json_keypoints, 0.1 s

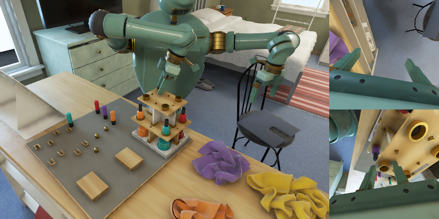R 465 -83 214, -1 -34 -94, 100 -3 0, 40. L 477 344 174, 0 0 -100, -38 92 0, 110. Camera 1190 -161 634, -81 11 -58, 10 99 5
{"right": {"points": [466.1, -41.5, 326.4, 434.6, -82.0, 213.8, 494.7, -83.7, 213.7]}, "left": {"points": [477.6, 344.3, 293.8, 452.3, 404.3, 173.8, 502.3, 284.3, 173.7]}}

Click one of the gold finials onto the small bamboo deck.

{"right": {"points": [465.7, -41.7, 336.8, 434.3, -82.2, 224.3, 494.4, -83.8, 224.1]}, "left": {"points": [477.3, 344.3, 293.9, 452.1, 404.2, 173.9, 502.3, 284.2, 174.0]}}
